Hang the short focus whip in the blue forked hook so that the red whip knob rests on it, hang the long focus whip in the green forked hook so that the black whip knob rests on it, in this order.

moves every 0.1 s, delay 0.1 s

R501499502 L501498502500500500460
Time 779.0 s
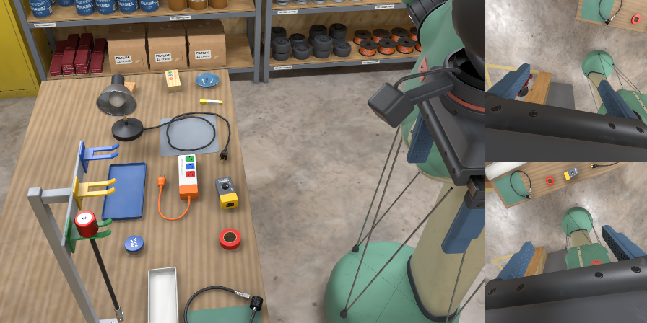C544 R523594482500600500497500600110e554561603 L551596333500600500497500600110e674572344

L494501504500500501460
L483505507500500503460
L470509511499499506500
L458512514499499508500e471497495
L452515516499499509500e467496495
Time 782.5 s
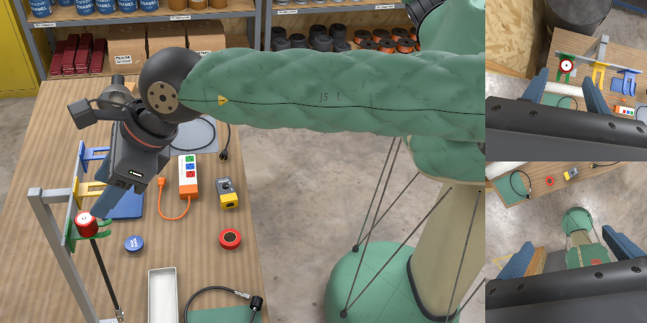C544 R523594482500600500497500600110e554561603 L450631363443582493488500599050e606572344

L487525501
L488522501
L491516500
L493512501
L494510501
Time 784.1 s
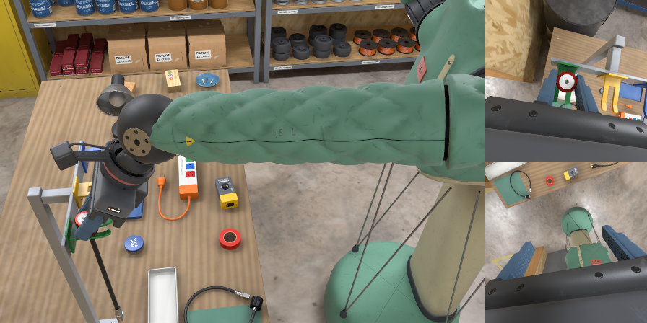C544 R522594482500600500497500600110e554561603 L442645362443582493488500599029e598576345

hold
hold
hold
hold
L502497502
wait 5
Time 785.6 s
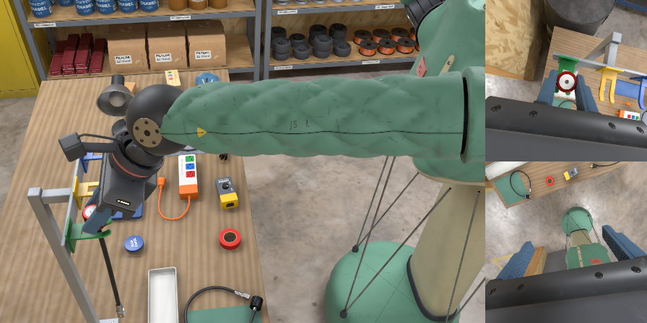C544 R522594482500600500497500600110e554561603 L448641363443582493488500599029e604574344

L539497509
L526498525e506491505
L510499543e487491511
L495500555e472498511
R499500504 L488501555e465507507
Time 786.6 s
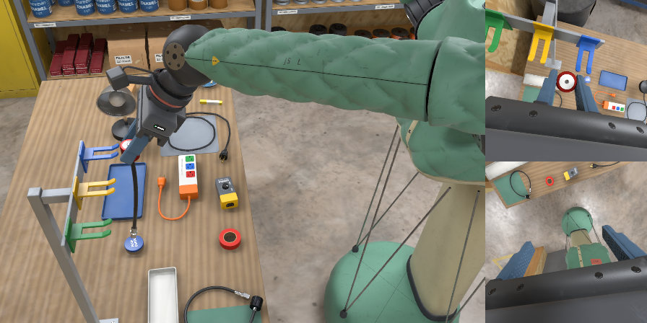C544 R523594482500600500497500600110e554561603 L452641401443582493488500599029e595574347

L497497520e479505506
L498498511e484507502
hold
hold
hold
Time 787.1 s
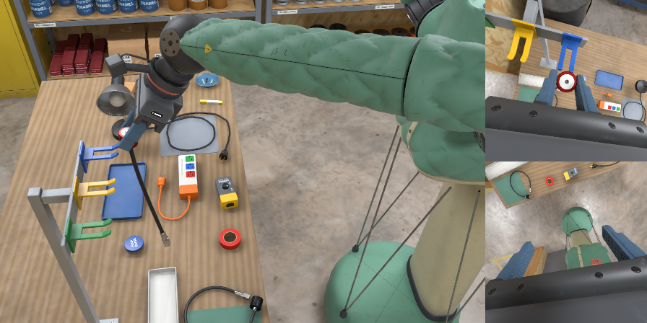C544 R522594482500600500497500600110e554561603 L450641406443582493488500599029e592575348

L503497501
hold
hold
L502498502
hold
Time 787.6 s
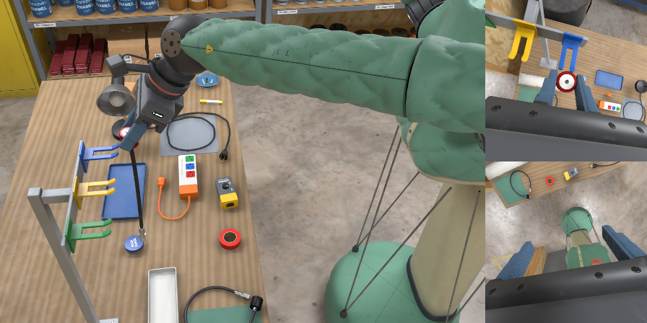C544 R523594482500600500497500600110e554561603 L451641406443582493488500599029e592575348

hold
hold
hold
hold
hold
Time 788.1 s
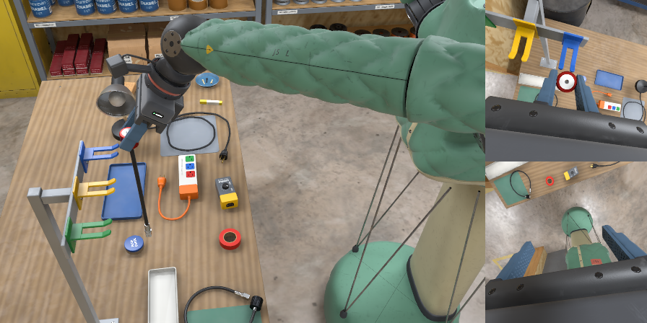C544 R522594482500600500497500600110e554561603 L451641406443582493488500599029e592575348

hold
hold
hold
hold
hold
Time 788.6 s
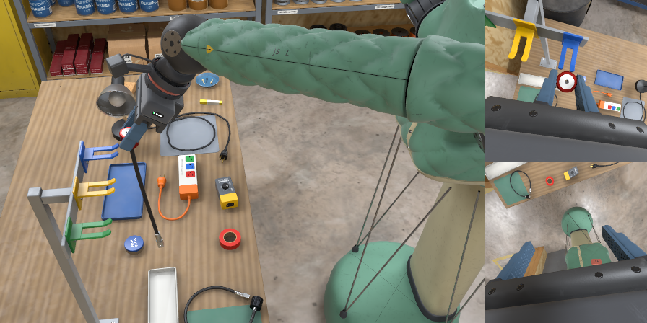C544 R522594482500600500497500600110e554561603 L451641406443582493488500599029e592575348

hold
hold
L496498501
L490498500
L485499500
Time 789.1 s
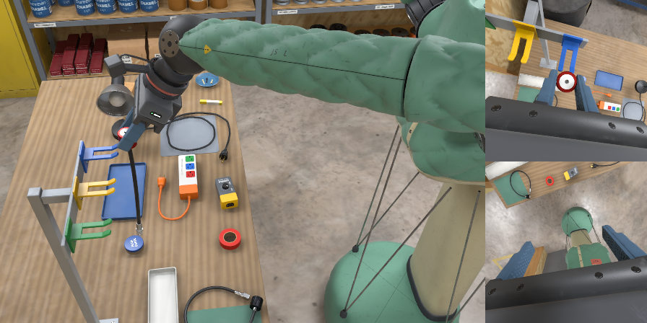C544 R523594482500600500497500600110e554561603 L449641406443582493488500599029e591575349

L483499500e477513503
L482498500e475520498
L482499498e476516501
L487500499e480508505
L492502501
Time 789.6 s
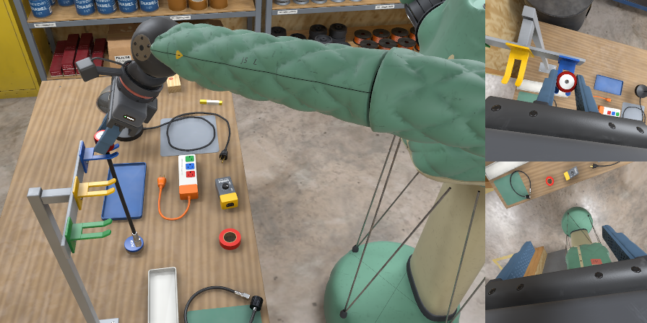C544 R522594482500600500497500600110e554561603 L439642404443582493488500599029e583580349

L497504502
L499504501
L500502501
hold
hold
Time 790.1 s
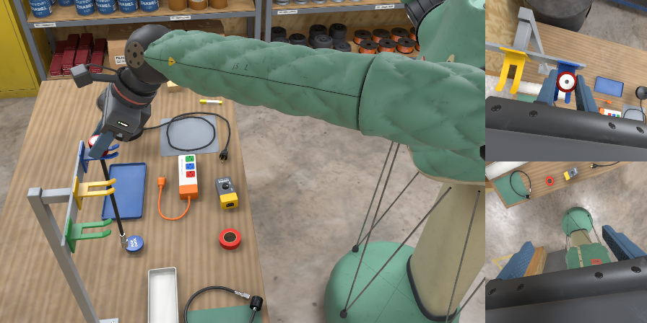C544 R523594482500600500497500600110e554561603 L437644404443582493488500599029e581581350

hold
hold
hold
L501498502
L500498501
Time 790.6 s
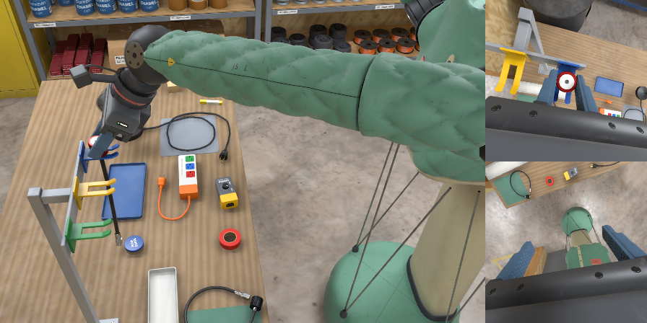C544 R522594482500600500497500600110e554561603 L437645404443582493488500599029e581581350

hold
hold
hold
hold
hold
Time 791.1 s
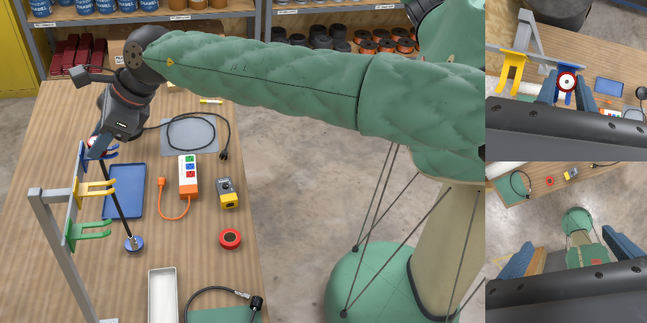C544 R522594482500600500497500600110e554561603 L437645404443582493488500599029e580581350

hold
L502499502500500500521
hold
hold
L501498501
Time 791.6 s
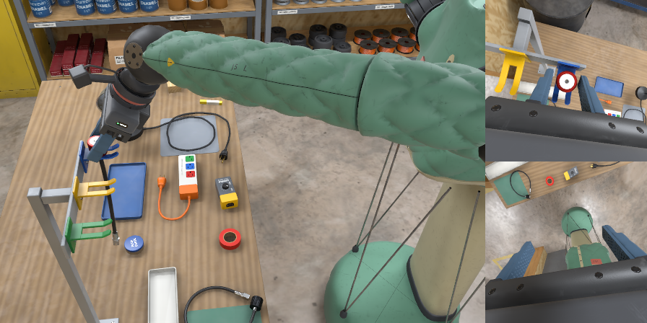C544 R523594482500600500497500600110e554561603 L437645404443582493488500599049e580581350

hold
hold
L507496502
L517493503
L527489505
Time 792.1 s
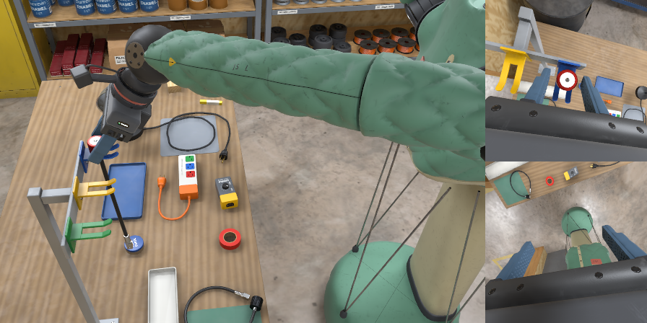C544 R522594482500600500497500600110e554561603 L439644404443582493488500599050e583581349

L536486506
L535486505
L527489504
L517494503
hold
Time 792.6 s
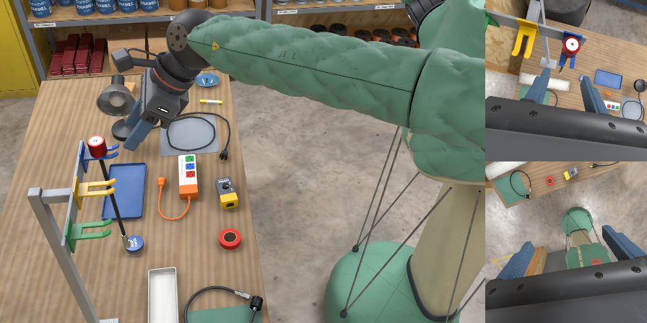C544 R523594482500600500497500600110e554561603 L454638406443582493488500599050e593579344

L501499502
R501499502
hold
hold
hold
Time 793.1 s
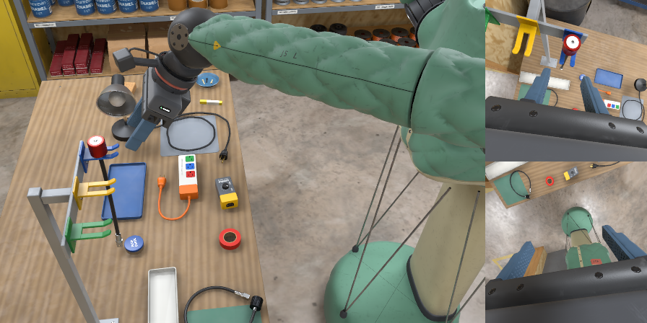C544 R522594482500600500497500600110e554561603 L454639406443582493488500599050e594579344

L503497502
hold
hold
hold
hold
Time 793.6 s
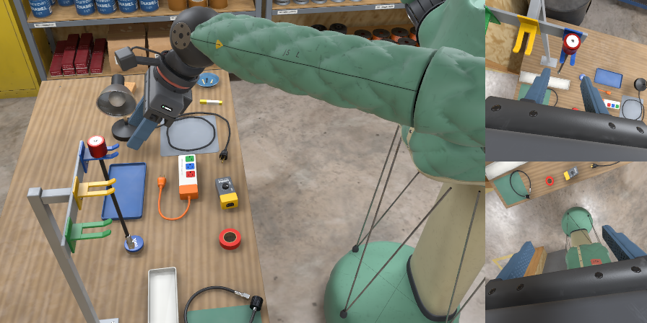C544 R522594482500600500497500600110e554561603 L454638407443582493488500599050e594579344

hold
hold
hold
hold
hold
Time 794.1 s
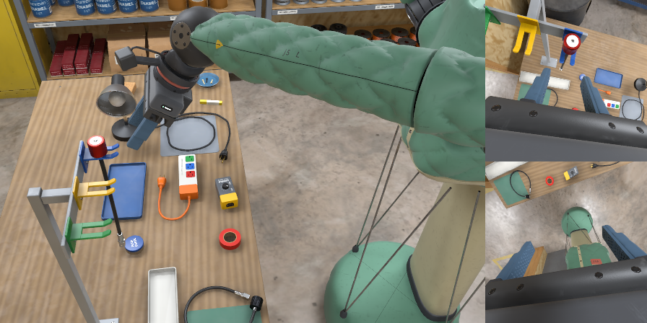C544 R523594482500600500497500600110e554561603 L455638406443582493488500599050e594579344

hold
hold
hold
hold
hold
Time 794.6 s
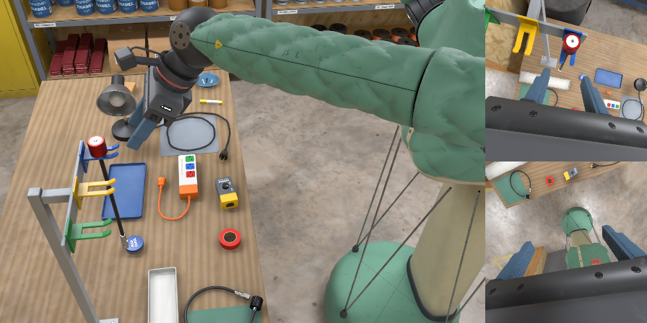C544 R523594482500600500497500600110e554561603 L455638407443582493488500599050e594579344

hold
L506509501500497500500
L512522501501494499500
L517534500502491498500
L520542500502488497500
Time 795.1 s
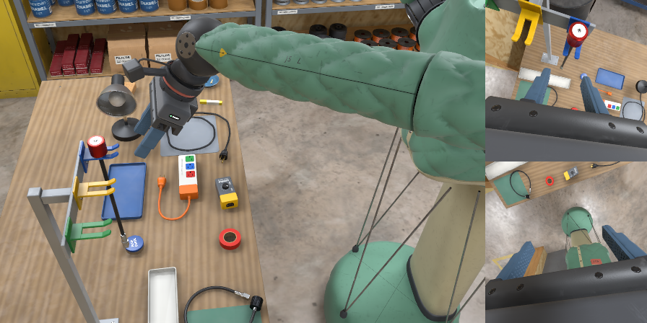C544 R523594482500600500497500600110e554561603 L458645406444583491482499598050e594579344

L522547500502487497500e487507501
L523549500503487497500e486509501
L524551500503487497500e485508502
L524550500502487497500e482507504
L523549500502486497500
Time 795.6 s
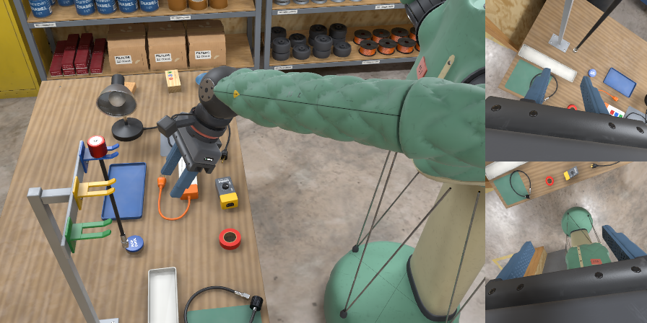C544 R523594482500600500497500600110e554561603 L470675406453586481457496590050e590582344

L523548501503487497500
L523549501503487496500
L523549500503487496500
L523549500502487497500
L524550500502487497500
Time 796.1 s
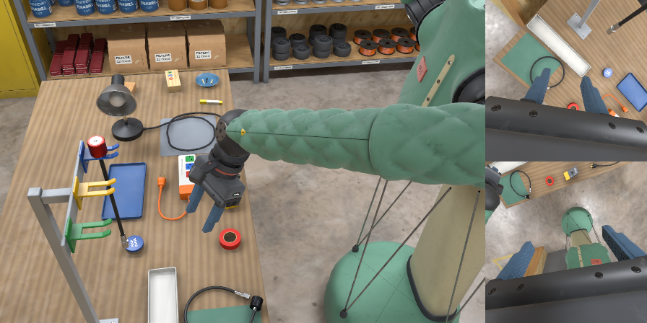C544 R523594482500600500497500600110e554561603 L482702405464590475436495576050e581587345

L524549501503486497500
L524549501503486497500
L523548501502487497500e473526501
L523549501502487497500e472529501
L523548500503487497500e474528502
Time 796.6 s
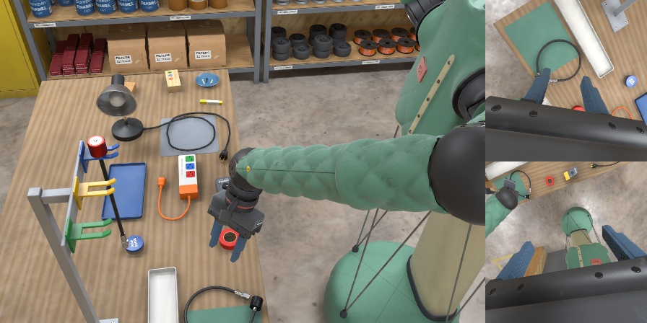C544 R523594482500600500497500600110e554561603 L494730405476593472418496557050e570598345

L524549500503487497500e474529503
L523548501503487497500e475532502
L523548502503487497500
L523548501503487497500
L520542501502489498500
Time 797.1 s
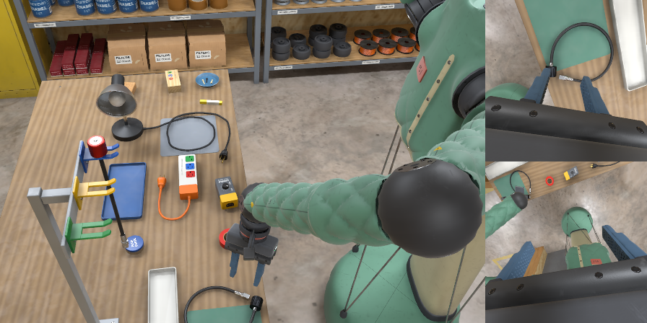C544 R523594482500600500497500600110e554561603 L505757405488595472406498535050e559614345

L517533501502491498500
L512522502501494499500
L507510501
L503502501500499500500
L501498501
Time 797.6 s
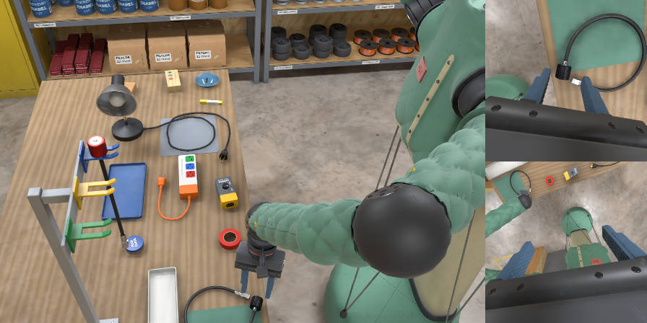C544 R523594482500600500497500600110e554561603 L511768405492596473403500526050e555621345

hold
R501499501
hold
L500499500
L499499500
hold
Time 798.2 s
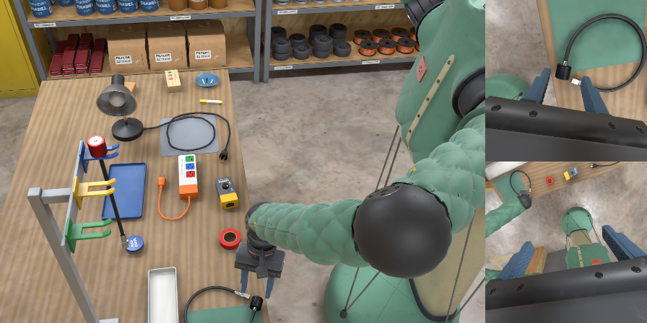C544 R522594482500600500497500600110e554561603 L510768405493596473403500526050e555621345

L500499501
hold
hold
L503509499500500500494
L504520497
L504524497
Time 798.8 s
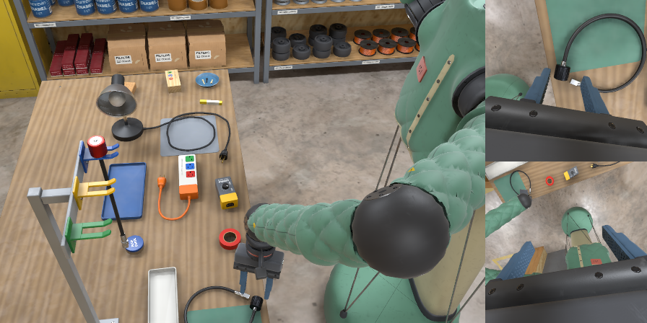C544 R523594482500600500497500600110e554561603 L510771404493596473403500526050e553625345

L502521497500500500500e485511510
L501518498e479502520
L500515500e476496526
L502509503e480497523
L503502506e488499513
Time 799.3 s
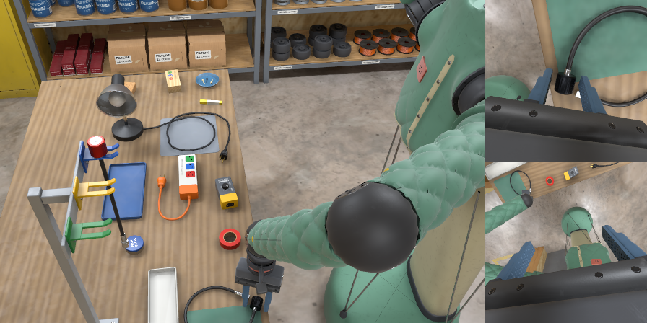C544 R522594482500600500497500600110e554561603 L510783403493596473403500526044e545625354

Le493501507
L502498501
hold
L501498501500500500460
L501498501500500500460
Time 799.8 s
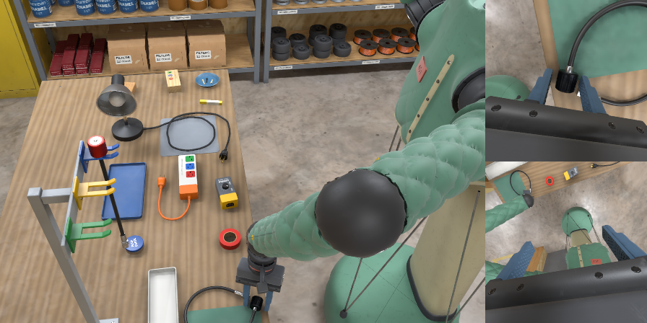C544 R523594482500600500497500600110e554561603 L511783404493596473403500526044e544625355

L501498501500500500460
L501498501500500500460
L501499501500500500490
L501499501500500500490
L501499501499500500490
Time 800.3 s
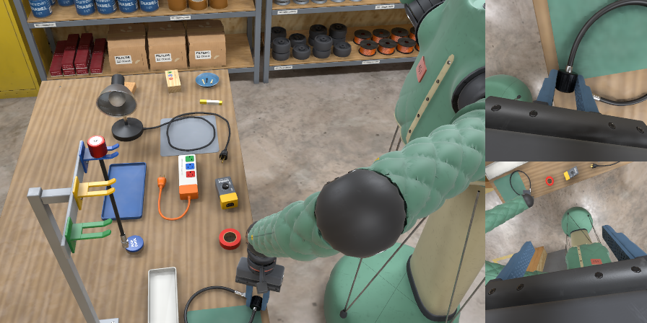C544 R523594482500600500497500600110e554561603 L511783404493596474403500526029e544625355

hold
L501498501500500500500
hold
L501499500
hold
hold
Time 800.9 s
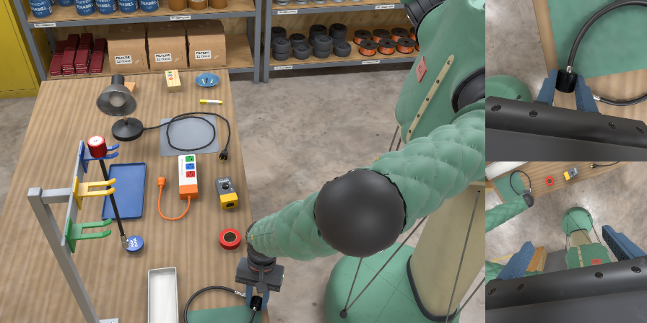C544 R523594482500600500497500600110e554561603 L511783404493596473403500526029e544625355

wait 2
L501487501e507501491
L502475501500499500500e518499480
L502466500502498502500e524492479
L502462500504496503500
L502454500508493505500
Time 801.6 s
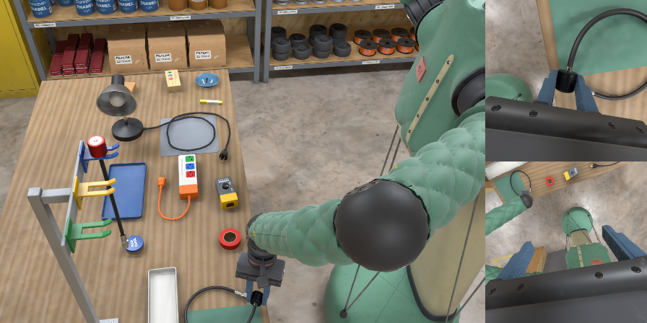C544 R522594482500600500497500600110e554561603 L511774404493596474403499524029e551623348

L502450499511490507500
L502449498512489509500
L502448498513488509500
L502448498513488509500
L502447498513488509500
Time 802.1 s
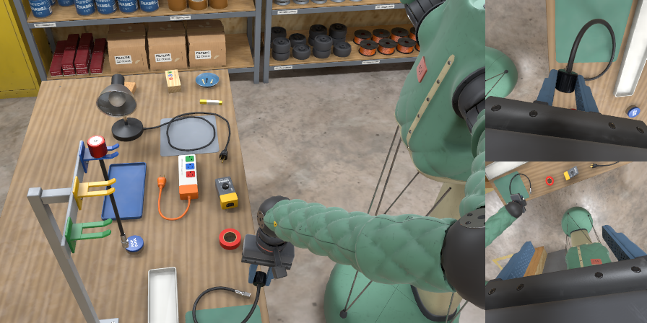C544 R523594482500600500497500600110e554561603 L512746403481598494402481503029e589617324

L502448498512489508500
L501447498512489508500
L501448498512488509500
L501448498513488509500
L501447497513489509500
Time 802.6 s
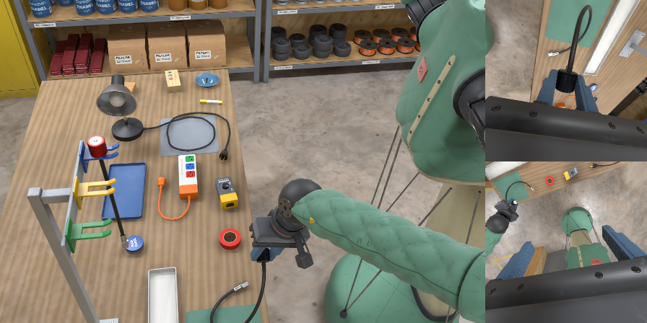C544 R523594482500600500497500600110e554561603 L512718401465593511408468475029e622633311

L502446497513489509500
L502447497513488509500
L501447497512488508500
L499448496512489508500
L497452495512489509500
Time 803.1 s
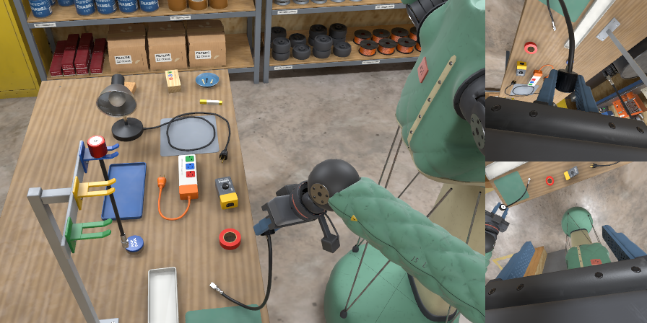C544 R523594482500600500497500600110e554562603 L513690399447582523422464449029e638663306

L497467496509492507500
L498482498504496503500
L499489499502498502500
L499489499502498502500
L499490498502497502500
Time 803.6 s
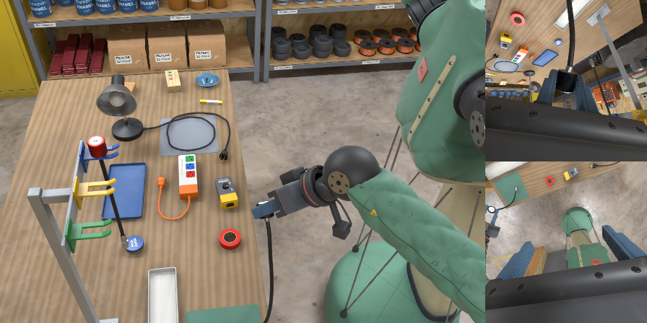C544 R522594482500600500497500600110e554562603 L511677397438574526431465436029e639671307

L499490497502497502500e498505501
L499490498503498502500e495516502
L499490498503498502500e490528504
L499490497502497502500e485542506
L498489499502497502500e476551511
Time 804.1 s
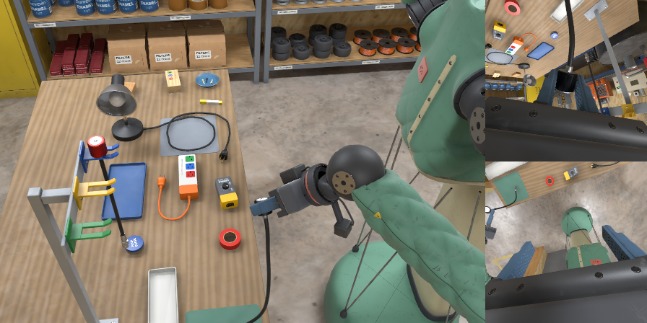C544 R523594482500600500497500600110e554562603 L510673395435571527435466432029e637679308

L496488499503497503500e468562518
L494486497504497503500e460568525
L493485496504496503500e457564529
L493485496504495504500e460552530
L493485496504495504500e463545530
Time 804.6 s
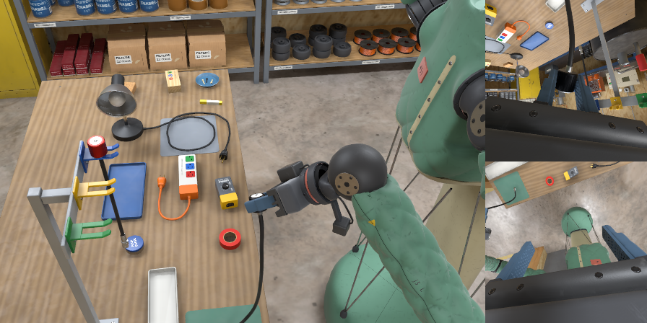C544 R522594482500600500497500600110e554561603 L506666393429565528442468425029e616717321

L490483493506495504500e457544535
L484478489508493505500e447546545
L478475485509491507500e443542550
L470474481511489508500e444534552
L465474477512488509500e447526551
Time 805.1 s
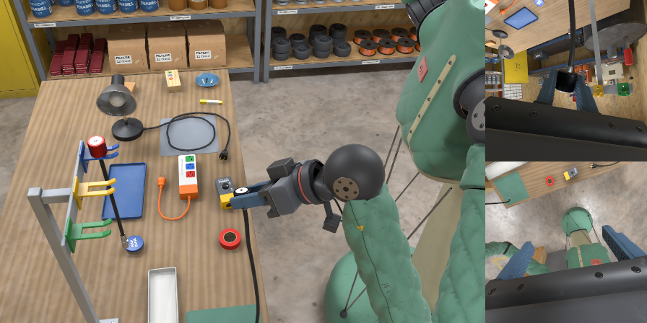C544 R523594482500600500497500600110e554561603 L497657386420554527455475415029e589738344

L462474475512488509500e451520548
L461476473512488509500e454514547
L461476472513487510500e456509546
L461477473513487509500e457505547
L465481478510490507500e456501550
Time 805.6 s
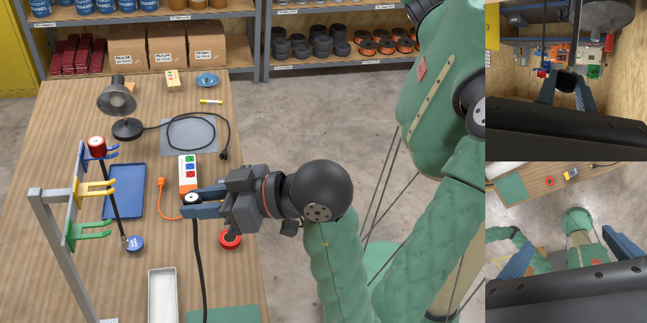C544 R523594482500600500497500600110e554561603 L476645372408535519477492403029e563743369

L469485484506493506500e457498552
L472491490503495504500e464497546
L474495493e471494538
L478496495500498501500e476493533
L482497497e479493530
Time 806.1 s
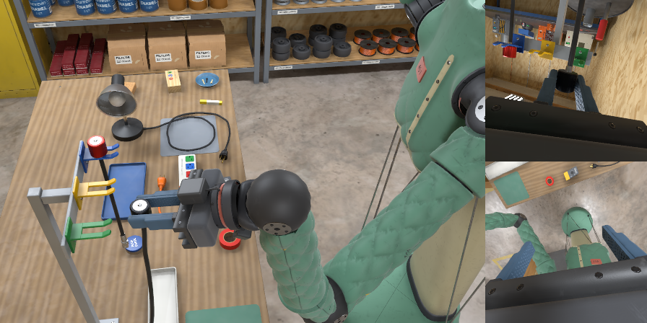C544 R522594482500600500497500600110e554561603 L459640365405527514485499401029e544740391

L491498499e488497518
L497498500
hold
hold
hold
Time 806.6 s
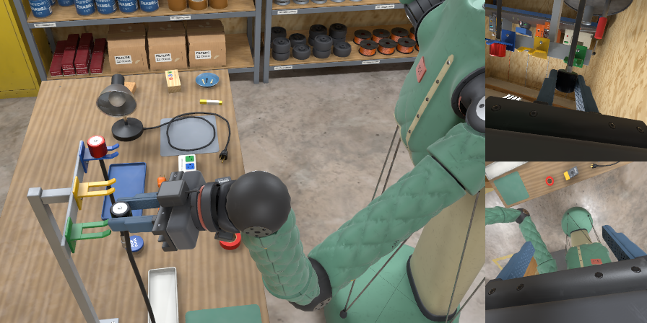C544 R523594482500600500497500600110e554561603 L455640364405527513486499401029e541739395

hold
L502497503
hold
hold
hold
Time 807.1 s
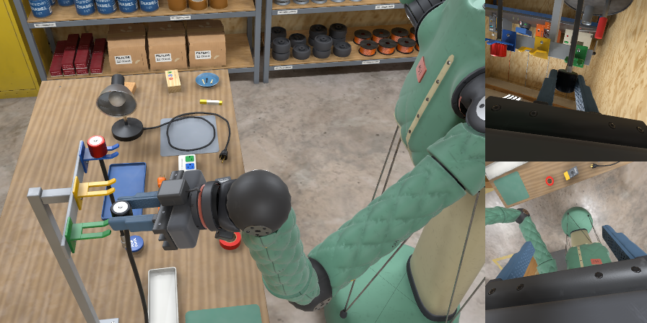C544 R522594482500600500497500600110e554561603 L455640365405527513486499401029e541739395

hold
hold
hold
hold
hold
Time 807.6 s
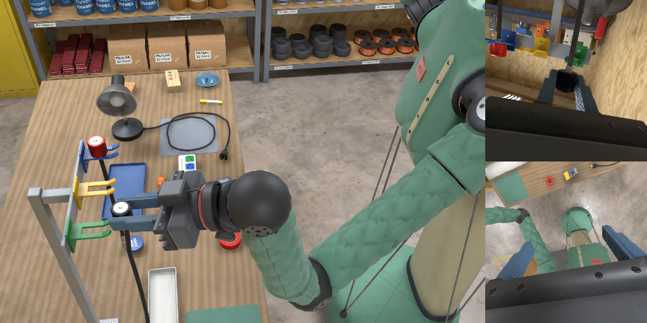C544 R523594482500600500497500600110e554561603 L455640364405527513486499401029e541739395

hold
hold
hold
hold
hold
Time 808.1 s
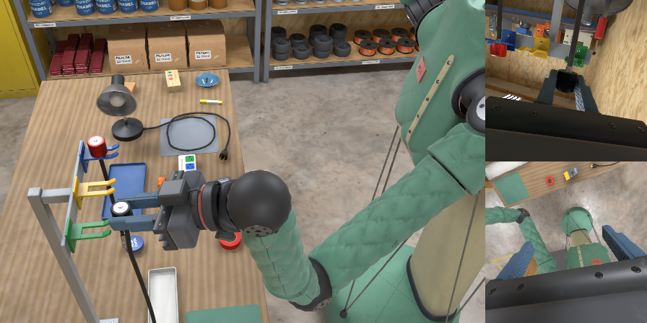C544 R523594482500600500497500600110e554561603 L455640365405527513486499401029e541739395

hold
L496499501
L491500500
L486500499
L484498499
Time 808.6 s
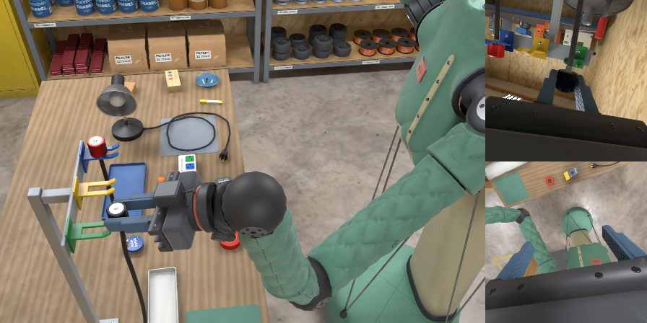C544 R523594482500600500497500600110e554561603 L452641364405527513486499401029e541738396

L483498499
L485499499e491495513
L488501500e489496519
L493502502e492498519
L496504501500500500500
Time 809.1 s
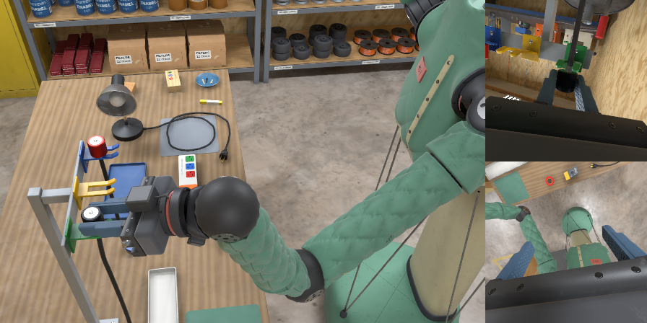C544 R523594482500600500497500600110e554561603 L444641363405527513486499401029e537736400

L498504501
L501503500
hold
hold
L501498502
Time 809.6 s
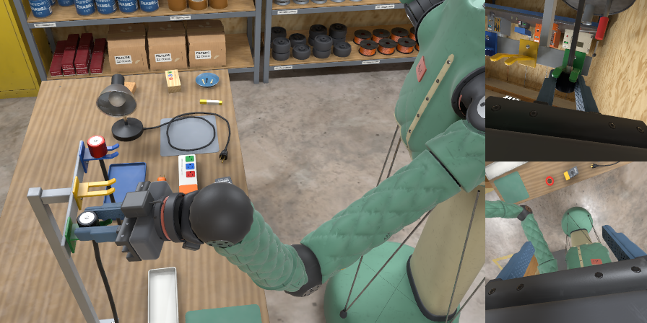C544 R523594482500600500497500600110e554561603 L442644363405527513486500401029e537737403

hold
hold
hold
L501498501500500500521
hold
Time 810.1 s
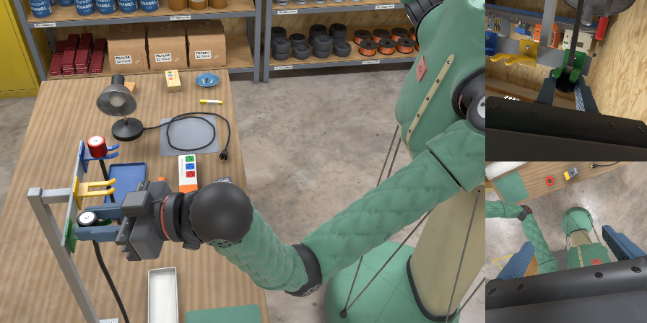C544 R523594482500600500497500600110e554561603 L442644363405527513486500401029e537737403

hold
hold
L504497501
L513494500
L524490498
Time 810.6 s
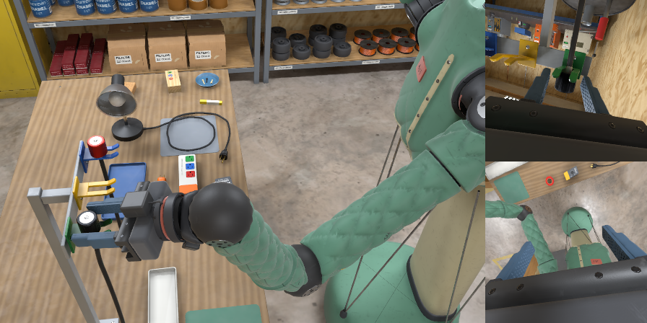C544 R522594482500600500497500600110e554561603 L443644363405527513486500401050e537737403

L536485496
L545481495
L547481495e503498487
L544482496e503498486
L534486497
